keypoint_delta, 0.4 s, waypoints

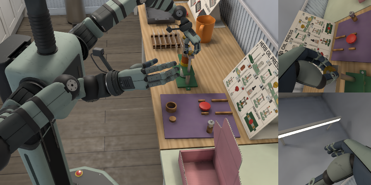R 56 428 603, 87 -11 48, 40 -42 -81, 81, tips 13 -10 103, 18 89 104, 3 90 105, -11 90 102. L 252 818 1248, -1 100 -1, -77 0 63, 16, tips 21 -25 104, 20 -52 105, 4 -54 105, -9 -36 47. Base. Camera 1032, -1 65 76, 100 1 0

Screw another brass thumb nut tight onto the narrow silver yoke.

R500500500500500499500500499 L499499503516501493489501509t486481493i499506498m501508497r500501500 B500500500
